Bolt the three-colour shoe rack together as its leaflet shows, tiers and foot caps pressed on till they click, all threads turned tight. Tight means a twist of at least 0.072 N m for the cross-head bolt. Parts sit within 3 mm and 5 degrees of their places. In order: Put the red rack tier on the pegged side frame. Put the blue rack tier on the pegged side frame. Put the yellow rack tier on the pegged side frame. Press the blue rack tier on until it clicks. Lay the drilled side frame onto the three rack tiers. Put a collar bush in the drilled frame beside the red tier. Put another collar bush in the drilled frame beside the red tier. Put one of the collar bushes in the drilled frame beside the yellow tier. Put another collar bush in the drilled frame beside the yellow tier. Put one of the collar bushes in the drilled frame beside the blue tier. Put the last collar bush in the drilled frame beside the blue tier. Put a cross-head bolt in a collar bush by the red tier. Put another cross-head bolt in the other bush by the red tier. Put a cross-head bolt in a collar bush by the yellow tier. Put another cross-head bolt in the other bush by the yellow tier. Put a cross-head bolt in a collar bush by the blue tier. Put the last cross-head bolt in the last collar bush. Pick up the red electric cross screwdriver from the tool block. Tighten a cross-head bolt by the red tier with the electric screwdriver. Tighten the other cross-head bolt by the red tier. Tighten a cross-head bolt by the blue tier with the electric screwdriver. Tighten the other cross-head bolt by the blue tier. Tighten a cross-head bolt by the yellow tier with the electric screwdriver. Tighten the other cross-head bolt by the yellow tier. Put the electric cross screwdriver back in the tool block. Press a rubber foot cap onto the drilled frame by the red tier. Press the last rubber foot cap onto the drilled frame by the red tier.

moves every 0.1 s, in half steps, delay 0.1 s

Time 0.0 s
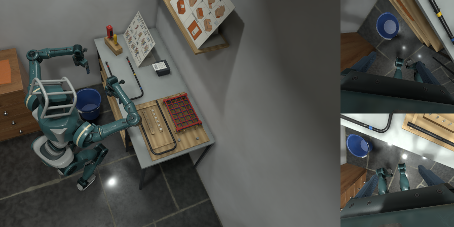C559 R449904505500600500583500444110e490861443 L381915574500600499583500444110e308871558

hold
R500496500 L500496500
R500484500e500484500 L500484500e500484500
R500468500e500466500 L500468500e500466500
R500454500e500454500 L500454500e500454500
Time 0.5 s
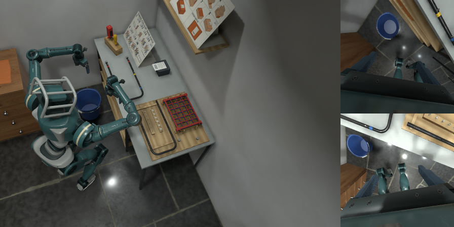C559 R450901505500600500583500444110e490857443 L381911574500600499583499444110e308868558

R500446500e498452501 L500446500e500452500
R500446500e498454501 L500446500e502454499
R498454501e498458501 L500454500e500458500
R500464500e500462500 L500464500e500462500
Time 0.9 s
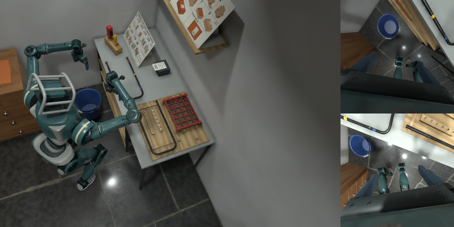C559 R449891505500600500583500444110e490850443 L381901574500600499583500445110e308860558

R500466500e500462500 L500466500e500462500
R500462500e502462499 L500462500e500462500
R500458500e500460500 L500460500e500460500
R500460500e500460500 L500460500e500460500
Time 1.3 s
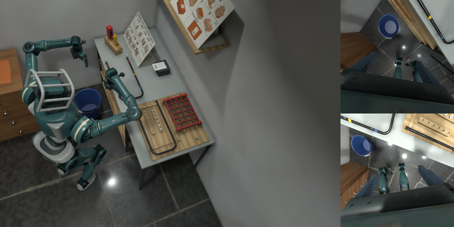C559 R449882505500600500583500444110e490840443 L381892574500600499583500444110e308850558

R500468500e502462499 L500466500e498462501
R500480500e502470499 L500478500e498470501
hold
hold
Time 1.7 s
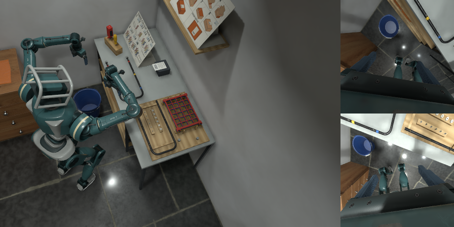C559 R449877505500600500583500444110e490834443 L381887574500600499583500444110e308844558

hold
L500498500
hold
B501500497
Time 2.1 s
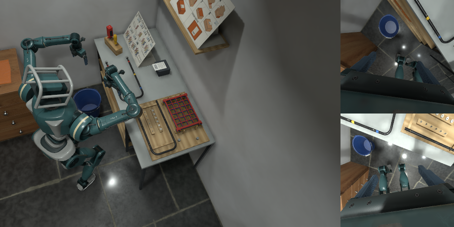C559 R449877505500600500583500444110e490834443 L381888574500600499583500445110e308844558

B505500485
B512500468
B518499452
B523498440
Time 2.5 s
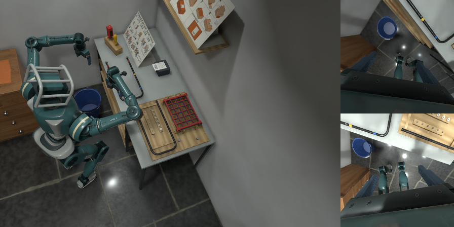C559 R456877501500600500578500438110e492834437 L394887576500600499578499438110e320844566

B525498433
B525499432
B523499437
B519499447
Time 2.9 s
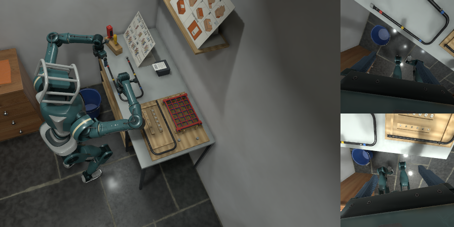C559 R473877491500600500565500424110e495834420 L426888576499600499565500424110e351844581

B514499461
B508499478
B504500489
B506502484
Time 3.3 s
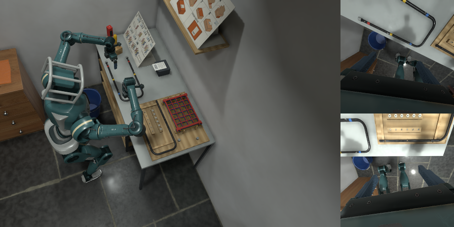C559 R479877486500600500559500419110e496834414 L439888574499600499559500419110e364844585

B514504468
B522505450
B527506438
B530506432
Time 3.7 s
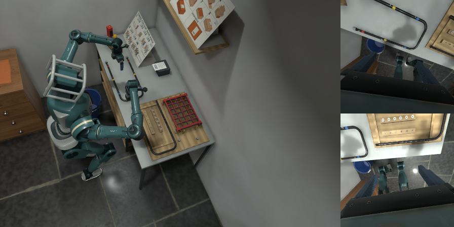C559 R487877478500600500548500412110e495834405 L459888572499600499548499412110e387844592

B530507432
B527506437
B522505447
B516504462
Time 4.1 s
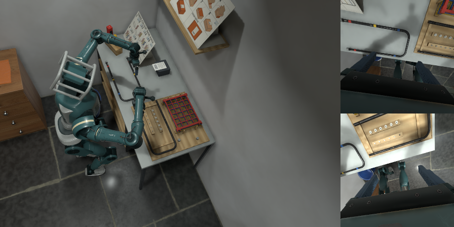C559 R497877468500600500532500405110e492834396 L485888565499600499532500405110e413844596

B509502479
hold
hold
hold
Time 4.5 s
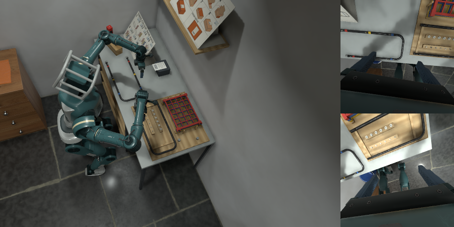C559 R500877464500600500527500404110e491834391 L493888561499600499527500404110e427844597

hold
hold
hold
R501502497500500500460 L504502499
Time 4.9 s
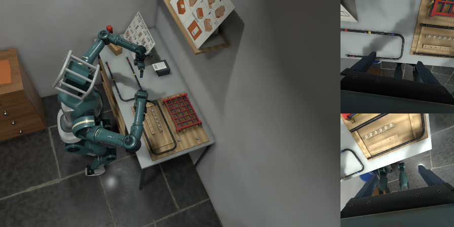C559 R500877464500600500527500404110e491834391 L492888561499600499527500404110e426844597

R508510491501500497460 L520516489504500492500
R517520482505500496460 L538534476505500484500
R525528468506498494460 L559550461507500477500
R529534461504498494460 L571558453507500472500
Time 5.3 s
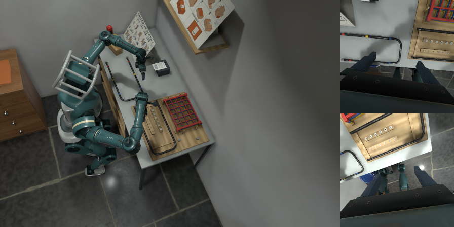C559 R502880461502600502527501404084e490835388 L498892558507600502528500404110e428845596

R531534456503500495460 L578560448509500471500
R531532454500500494465 L577560447510498473500
R533532453500498494500 L577560447509498476500e556516460
R533532453500498494500 L578560444509498476500
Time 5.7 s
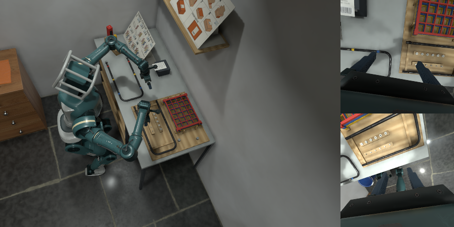C559 R508887452506600503528502404048e487841379 L513905547525596509529501404110e438850590

R533532453 L578558444508496474500
R531534454501500496500 L578558442506496475500
R530532456502500493500 L578556442504496475500
R529532454502498493500e477516470 L576556443505496477500
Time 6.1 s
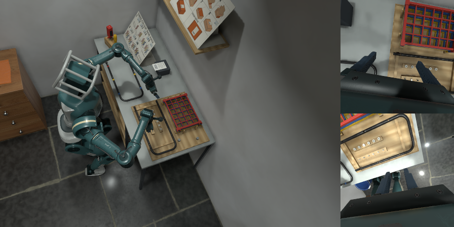C559 R516895441510599504529501404035e482848370 L531919534542589515532501405110e453857577

R531532454500498494500e475510468 L575554441507494477500
R531532454500500494500e478516474 L575554441507492477500
R529530454500500494500e478522474 L573554441507492478500
R526528459500498494500e480516477 L571550448508490480500
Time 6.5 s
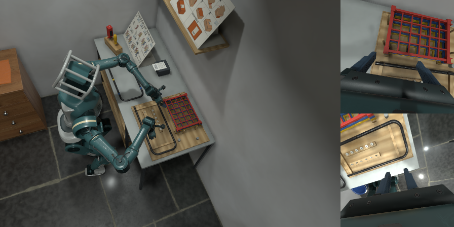C559 R522902432514599505530500405035e477851364 L547931521554581522536500407110e463866559

R518520471501498496500 L558546466506492485500
R511510484 L544536485
L523520499
hold
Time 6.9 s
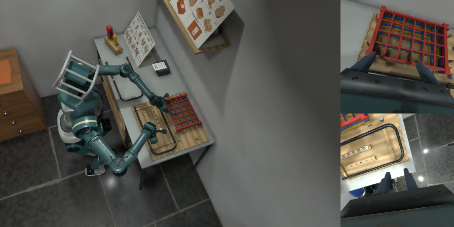C559 R525904427516599506531500405035e475852362 L556938517558577526540500408110e467872548

hold
hold
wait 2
L511518502
L523536507
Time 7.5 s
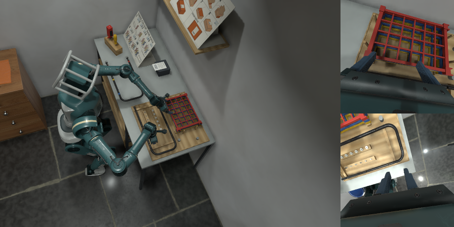C559 R524904427516599505531500405035e475852362 L556939517559577526540500408110e467874546

L528544507498500501500
L526536508
L522528507
L517522507
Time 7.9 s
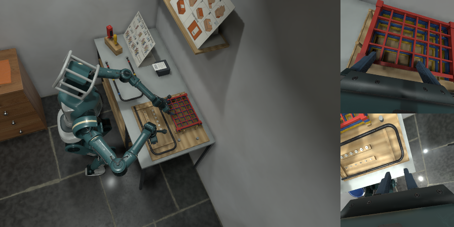C559 R525904427516599505531500405035e475852362 L561946518558577525540500408110e467879540

L510512503
hold
hold
L501500502500500500460
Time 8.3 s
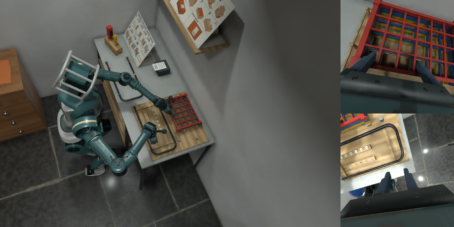C559 R524904427516599505531500405035e475852362 L563949519559577525540499408110e467881536

L501500502500500500460
L500500500500500500460
L500500500500500500460
L500496500500500500490
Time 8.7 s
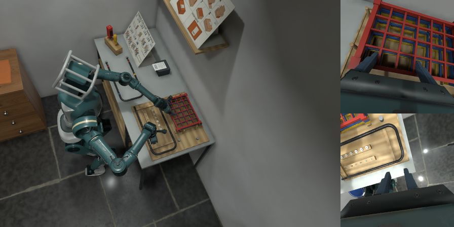C559 R525904428516599505531500405035e475852362 L563949519559577525540499408099e467881536

L500476500500500500490
L500452500500500500490e507464521
L501438502
L497438505499500498500
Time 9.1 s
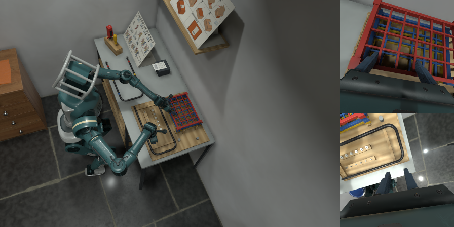C559 R525904427516599505531500405035e475852362 L563941519558577525540500408099e468876539

L497448522491504492500
L493460541485506488500
L484476554478508484500
L474484553470508481500
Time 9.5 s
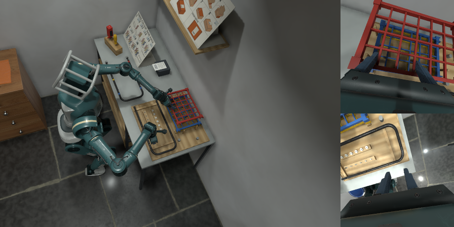C559 R525904428516599505531500405035e475852362 L561933526565575515536488407099e464871556

L464490548466508480500e445504612
L459490541466508480500e438508599
L455488534466506480500e433514588
L449488530468506479500
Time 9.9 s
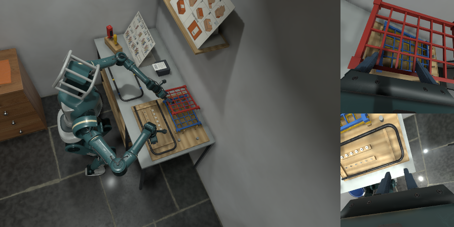C559 R525904427516599506531500405035e475852362 L555931535574567496528464411099e454872574

L444488527468504479500
L443484530468504479500
L440482535469502477500
L433482540471502476500
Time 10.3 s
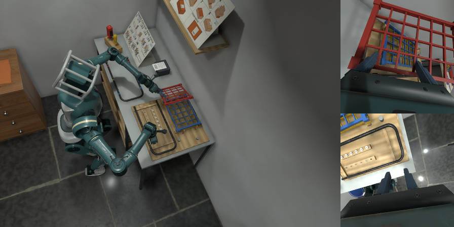C559 R525904427516599506531500405035e475852362 L543928541583552480518441422099e438878589

L422484550473502477500
L414488557474502479500
L410494560475504483500
L410498560477504487500
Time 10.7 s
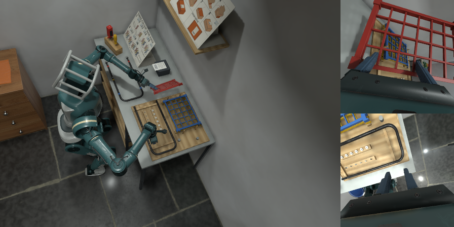C559 R524904428516599506531500405035e475852362 L526925552589534470507424435099e413887599

L411498562475506489500
L410498560473506490500
L412494559470506491500
L412490559468506492500
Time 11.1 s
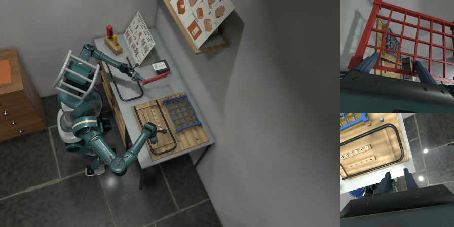C559 R524904428516599506531500405035e475852362 L504924567590518460497412453099e385887601

L411484562470506491500
L409484561470506491500
L404490554472506493500
L402498546476508498500
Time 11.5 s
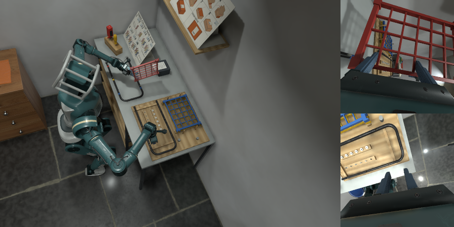C559 R524904428516599506531500405035e475852362 L487921578589505455491405471099e376879603

L399504545480508503500
L399506545482508508500
L399508551484506510500
L403504558487506511500e524440502
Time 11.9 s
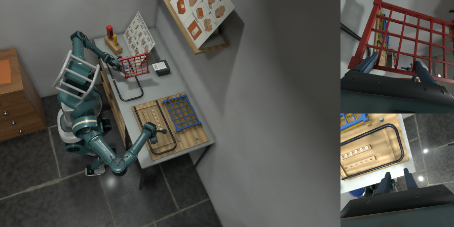C559 R525904427516599505531500405035e475852362 L463921588585501448493401487099e376858605

L407500567487502513500
L413496574489498512500
L421492584490494508500
L428492592491490505500
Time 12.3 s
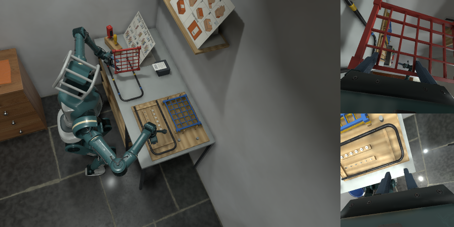C559 R525904427516599506531500405035e475852362 L444920602585503447501400495099e380850605

L437494600492488503500
L442496602496486499500
L444502601497484497500
L447510594499484496500
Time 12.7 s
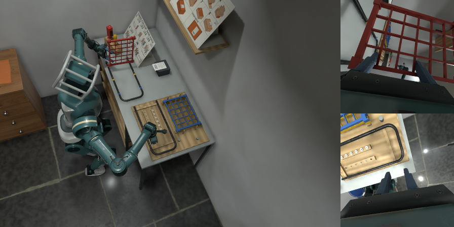C559 R525904427516599506531500405035e475852362 L431919622589502454502400500099e377855605

L462520570501486496500
L477526544501490496500
L491520522
L497508510
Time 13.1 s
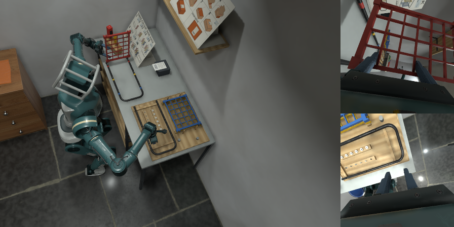C559 R524904428516599505531500405035e475852362 L425923631591500459501400501099e373865604

L499502503502498499500
hold
L500500500
L500502500
L497516499501502497500
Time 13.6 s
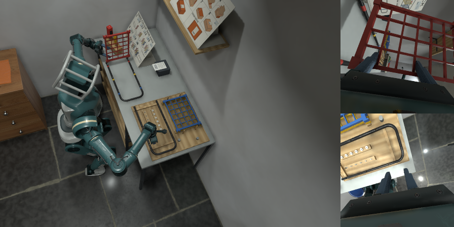C559 R524904428516599505531500405035e475852362 L425923632591500460501400500099e372867604

L495532497501504497500
L496534499
L498528501
L500522500
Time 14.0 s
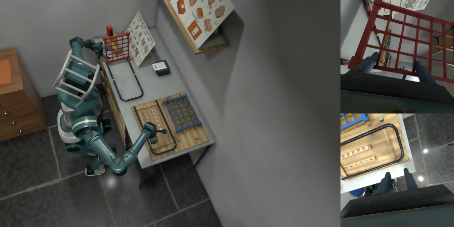C559 R524904428516599505531500405035e475852362 L425929632591500458500400500099e370874602

L500520500
L501512502
hold
hold
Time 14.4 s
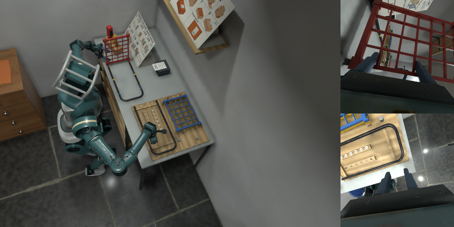C559 R525904428516599505531500405035e475852362 L425933631591500458500400500099e370880601

L501506502501498504500
L501510502500498506500
L499516503499498509500
L499522503498498511500
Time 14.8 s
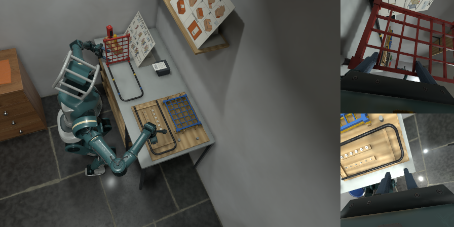C559 R524904427516598506531500405035e475852362 L425933631591500458500400500099e370880601

L499526503498498513500
L499530503497498516500
hold
L498530501
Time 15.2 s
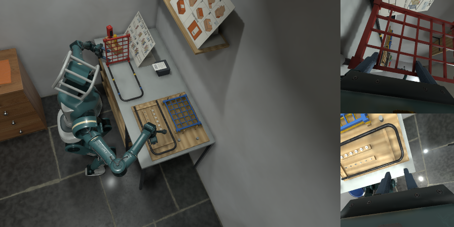C559 R524904427516598506531500405035e475852362 L425933631591500458500400501099e370881601

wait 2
L498516501500498506500
L498506501500500500511
L500502500502500499500
hold
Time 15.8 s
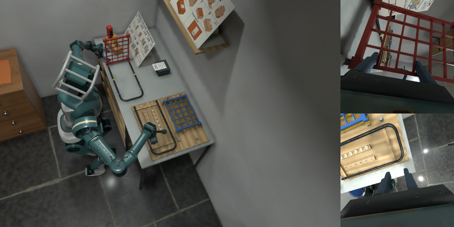C559 R525905427516599505531500405035e475853362 L425934631591500458500400501108e370881601

hold
L496500501
L477500512
L458500520
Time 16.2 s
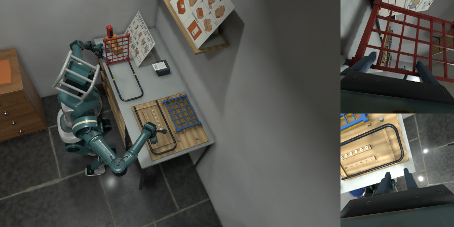C559 R525904427516599505531500405035e475852362 L424933632591500458500400500110e370881601

L458496527501498502500
L472488530501498504500
L499470540503496508500
L526452550506492513500
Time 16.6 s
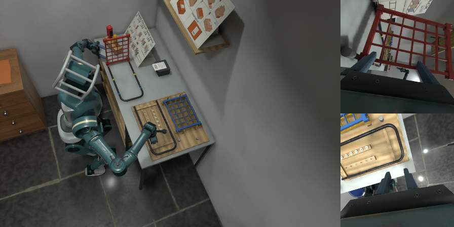C559 R524904428516599505531500405035e475852362 L417932637591502459502400499110e371886599

L547436558510490516500
L558428559510488518500
L562424553511486520500
L565422548511484520500
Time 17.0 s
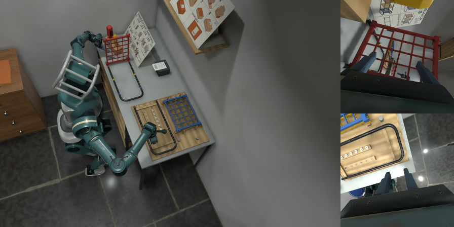C559 R524904427516599505531500405035e475852362 L427918650593515466514401493110e373867604

L568422538511482520500
L570420533513480519500
L572418524515478520500
L570420514518476521500
